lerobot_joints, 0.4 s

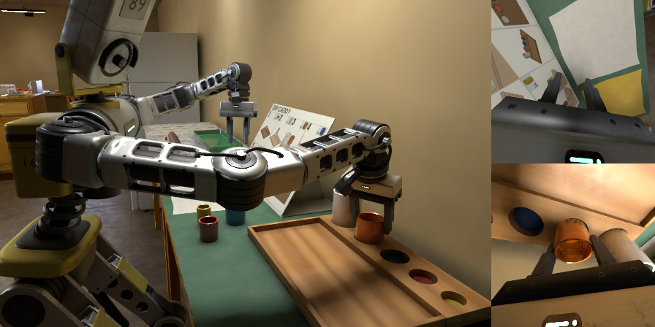R joints 81 18 -65 47 73 -86 -16, 641 -157 64, 19 17 -97, -66 75 0, 62. L joints 98 63 -77 109 -74 105 -66, 387 269 172, -4 -10 -99, -90 43 0, 41. Torso joints 307. Base. Camera 283 -836 399, 11 96 -27, 99 -12 0
{"right_j1.pos": 81.0, "right_j2.pos": 17.8, "right_j3.pos": -65.0, "right_j4.pos": 46.7, "right_j5.pos": 72.5, "right_j6.pos": -85.9, "right_j7.pos": -15.8, "right_grip.pos": 56, "left_j1.pos": 98.4, "left_j2.pos": 63.3, "left_j3.pos": -77.1, "left_j4.pos": 109.4, "left_j5.pos": -73.6, "left_j6.pos": 105.2, "left_j7.pos": -65.8, "left_grip.pos": 38, "t1.pos": 307.4, "forward.pos": 0.0, "left.pos": 0.0, "turn_left.pos": 0.0}

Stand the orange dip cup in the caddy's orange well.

{"right_j1.pos": 80.1, "right_j2.pos": 17.5, "right_j3.pos": -65.1, "right_j4.pos": 45.7, "right_j5.pos": 72.1, "right_j6.pos": -84.8, "right_j7.pos": -16.5, "right_grip.pos": 47, "left_j1.pos": 98.4, "left_j2.pos": 63.0, "left_j3.pos": -77.2, "left_j4.pos": 109.0, "left_j5.pos": -73.7, "left_j6.pos": 105.2, "left_j7.pos": -65.8, "left_grip.pos": 38, "t1.pos": 307.6, "forward.pos": -0.1, "left.pos": 0.0, "turn_left.pos": 0.0}
